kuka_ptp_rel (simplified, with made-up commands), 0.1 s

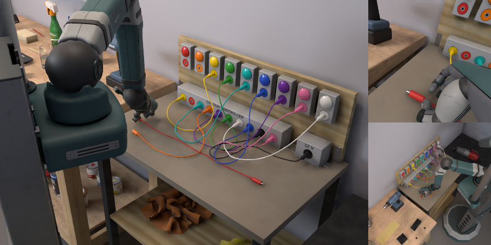R joints -55 68 109 -42 41, 344 459 872, -18 43 -89, 92 39 0, 8, tips 18 31 106, 18 64 108, 6 43 74. Torso joints 824. Base. Camera -62 -852 1656, 35 79 -51, 91 -41 -1

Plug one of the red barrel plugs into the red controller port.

PTP_REL {A1 0.01, A2 0.95, A3 -0.71, A4 -0.24, A5 0.00}
GRIP(8.5)
